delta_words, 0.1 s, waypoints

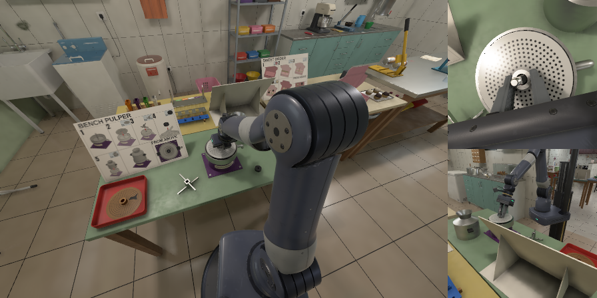R -12 538 502, -16 89 42, 93 0 36, 26. Camera 675, 0 75 66, 100 0 0

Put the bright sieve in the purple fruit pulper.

R down 10 cw 1 close 10
